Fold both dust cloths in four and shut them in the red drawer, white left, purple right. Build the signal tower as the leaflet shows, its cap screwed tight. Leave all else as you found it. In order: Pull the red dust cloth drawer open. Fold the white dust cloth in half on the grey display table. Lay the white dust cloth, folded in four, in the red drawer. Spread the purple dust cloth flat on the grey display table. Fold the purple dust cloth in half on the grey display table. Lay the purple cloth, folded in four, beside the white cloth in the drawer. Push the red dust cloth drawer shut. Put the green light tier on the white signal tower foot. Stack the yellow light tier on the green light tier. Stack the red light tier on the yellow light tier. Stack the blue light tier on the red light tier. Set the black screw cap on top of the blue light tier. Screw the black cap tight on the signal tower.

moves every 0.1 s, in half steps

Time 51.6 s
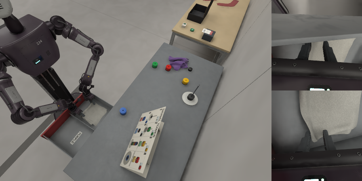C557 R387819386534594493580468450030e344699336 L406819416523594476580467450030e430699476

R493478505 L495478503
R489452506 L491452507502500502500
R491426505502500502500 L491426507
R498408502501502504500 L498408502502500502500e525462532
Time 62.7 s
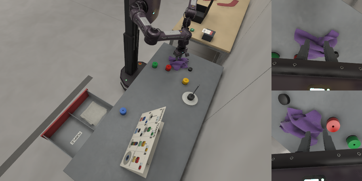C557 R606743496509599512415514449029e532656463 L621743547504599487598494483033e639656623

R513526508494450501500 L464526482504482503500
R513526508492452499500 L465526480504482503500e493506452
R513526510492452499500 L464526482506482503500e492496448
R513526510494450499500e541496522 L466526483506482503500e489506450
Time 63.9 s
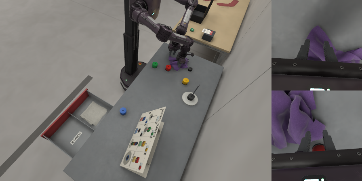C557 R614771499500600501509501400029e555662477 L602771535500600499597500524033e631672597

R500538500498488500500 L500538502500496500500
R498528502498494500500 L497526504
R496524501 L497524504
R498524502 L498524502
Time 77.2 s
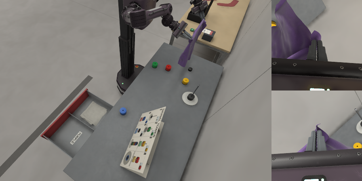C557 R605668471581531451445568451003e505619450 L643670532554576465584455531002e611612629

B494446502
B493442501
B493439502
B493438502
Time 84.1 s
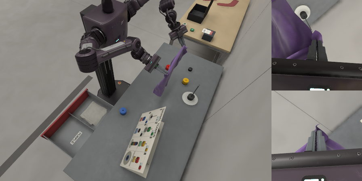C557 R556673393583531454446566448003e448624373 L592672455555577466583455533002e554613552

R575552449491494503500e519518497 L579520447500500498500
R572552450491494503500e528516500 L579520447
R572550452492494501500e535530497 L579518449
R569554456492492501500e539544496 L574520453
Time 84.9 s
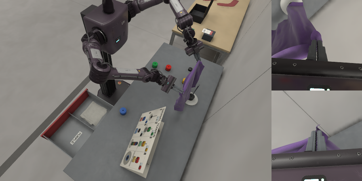C557 R582700378589529464454554430003e457641370 L618689437553578468584455531002e560621531

R452582525477472505500e472568486 L446582538503500505500
R449584527477472505500e472570488 L445586540503498505500
R452584523477474505500e471572493 L448588537503498507500
R454584521477474507500e470572495 L448588537503500507500
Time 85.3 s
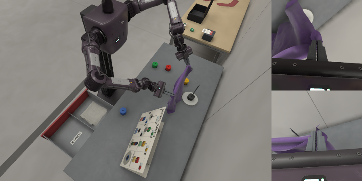C557 R572718384594527479469539413003e450656367 L606707444550581469586458530002e562627536

R452580523479476507500e466564499 L444584538503500507500
R447574528481478505500e467552501 L439582541505498507500
R443566530483480504500e469542503 L437576543505498507500
R443562530483482504500e471534504 L434576545503500507500
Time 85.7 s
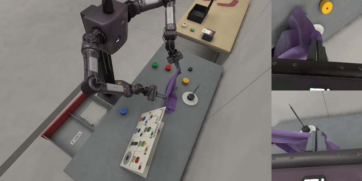C557 R561735390595529492484526405003e443667367 L593726452546584472588461529002e564633538

R443560532485482504500e473536506 L434576545503500505500
R443560532485484506500e475530506 L434576547503500505500
R443560530485484506500e481526505 L433576544503500507500e509544505
R443560530485482504500e479528507 L433576544505498507500e509558509
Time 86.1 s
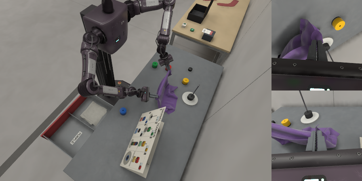C557 R550748398595531501497515401003e437674368 L578743460543586474589464528002e566641540

R443560532485482504500 L433576544505498507500e506556503
R443558530485484504500 L433574544503500507500e503556509
R445554530485486504500 L437568543503500505500e500560510
R449548529488488502500e480526509 L441562540503500505500
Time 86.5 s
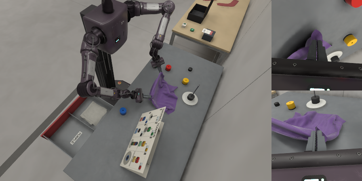C557 R538760404593534510509504401003e434678370 L564759469539589476591468527002e567654541

R456536524491492503500e478522509 L450548533
R461528518496496501500 L457536528e498538512
R465522519 L462532526e495544519
R465520519498500502500 L464530527e494536513
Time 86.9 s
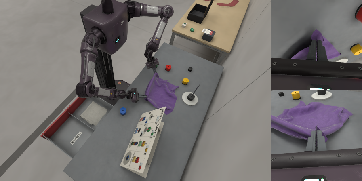C557 R529767409593535513514501401003e431683371 L554768475538590477591468527002e566662543

R464520521 L462528526e495528507
R463518519498500500500 L462528526e494530513
R465516517e485516508 L464526525e491532519
R472514514500500500537e478518511 L470520522500500502538e492524513
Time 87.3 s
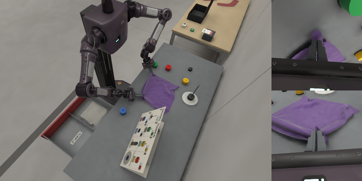C557 R522771414592536514515500401003e429685373 L546774479538590477591468527002e565669546

R483508507 L482512513e495512505
R491502503 L495504507
R498500498498502500500
hold
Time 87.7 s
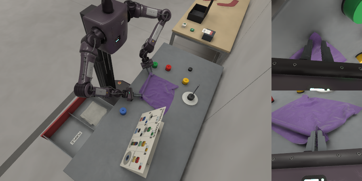C557 R520773414592536513514500401011e427687373 L544776481537590477591469527028e564671547

hold
hold
hold
R497494504 L498496502
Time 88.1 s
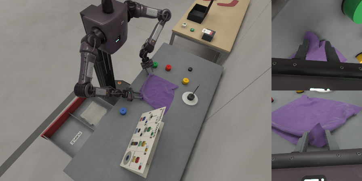C557 R520773414592536513514500401040e427687373 L544776481537590477591469527040e564671547

R488480502 L497480510502500500500
R478462501502504500500 L495462517504500503500
R472446498508510501500 L499448520503502505500
R475440494514518504497 L505440521505506505495e503462531
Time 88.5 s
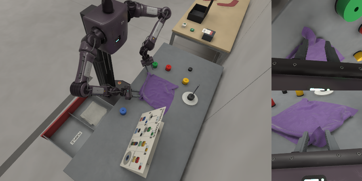C557 R516765414593536511510503401040e421681372 L544768484535591479592471526040e564668552

R486448488521526509500 L512446514505510505500e502458527
R497458481526532512500 L519458507505514505500e498462526
R503466478528536512500 L524466502506516503500
R505472479528536514500 L526468500504516503500
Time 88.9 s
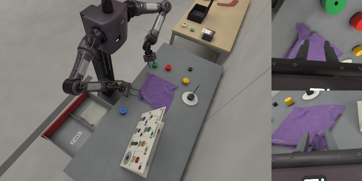C557 R514755410590544497486522403037e415675371 L548758485530593479595473515035e564659558

R507472479528536514497 L524470502504516503495
R505474479528538516500 L524472500504516503500
R505474481528538516497 L524472500504516503500
R507474481530536515500 L524472500506516501500
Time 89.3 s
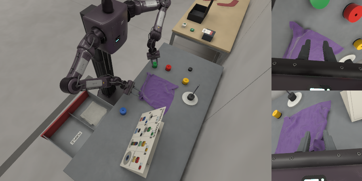C557 R516750405581557483456538419031e413671370 L554752485525594478597475502030e562654564

R507476483530536515500 L524472500506516501500
R505476483528536516500 L525472498504516503500
R504478486528534514500 L524474500504514503500
R502478486526532514500 L522476501504514503500
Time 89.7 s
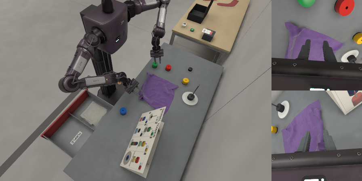C557 R518744401568570477432547444031e413666369 L559746485521596479597476489030e561651566

R500480486524532514500 L520476501504514501500
R500480484526532514500 L520476499504514501500
R502480484528534514500e563496487 L522474499504514503500
R502478484528536516500 L522474499504514503500e498478500
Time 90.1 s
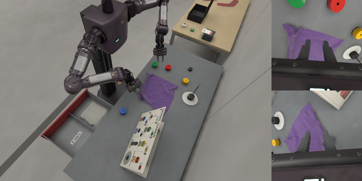C557 R519740397555580476417548472031e421665367 L564740485517596480595479478030e560648568

R502476486530536519500 L524472500504514501500e501482494
R502476488530538519500 L524470500504516501500e501488496
R502476488530538517500 L524472502504516503500e499484496
R502476490532538517500e543488496 L524472502504516503500e501488494
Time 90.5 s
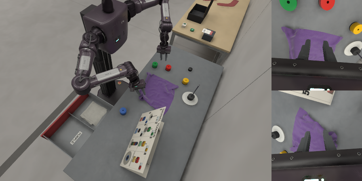C557 R520734394538591482408540507031e432663366 L570735484513597481592481466030e560644568

R502474490532538517500e539472496 L524470500506516503500e503488490
R503472490530536517500e533462497 L524470500506516503500
R503474490528534516500e531462499 L522474499504516501500
R503476490524530514500e524468500 L518476501504514501500
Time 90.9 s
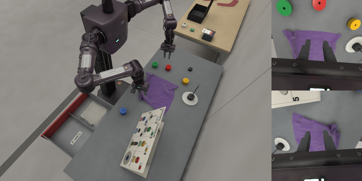C557 R521728391523597495411523540031e439655365 L576728484509598483587484454030e560641567

R503482494517522509500e516478500 L514482500502510500500
R500492498510512503500e508490501 L506490501
hold
R498498502
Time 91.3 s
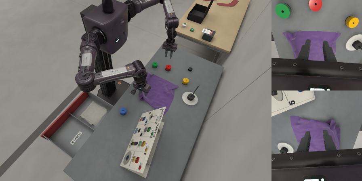C557 R522726390518598502415515551031e440652365 L578726484508598484585485450030e560640566

hold
hold
hold
R500500500 L500500502
hold
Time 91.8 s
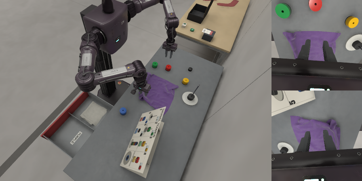C557 R522726390518598501415515551031e440652365 L578726484508598484585484450030e560640566

hold
R498516514497492504514e518494501 L498500500
R499536530497484506500e532490503
R501558545497476510500e550492506
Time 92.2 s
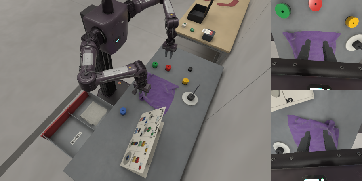C557 R522730393516599501412514546036e443651366 L578726484508598484585484450030e560641566

R501574557496468512500e565504510
R501582563496466512500e575520515
R499582562496466512500
R497578556496468512500
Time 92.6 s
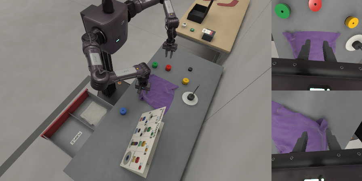C557 R522748406506600501403506522045e459655369 L578726484508598484585484450030e560640566

R499572546497472510500
R499558532499482506500
R497546518499492504500
R497542508500496500500
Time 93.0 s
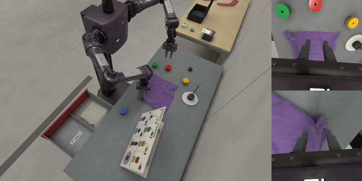C557 R522762414500600500400500507045e468662374 L578726484508598484585484450030e560640566

R498540502
R498536500500500500500
R498532500
R498518502
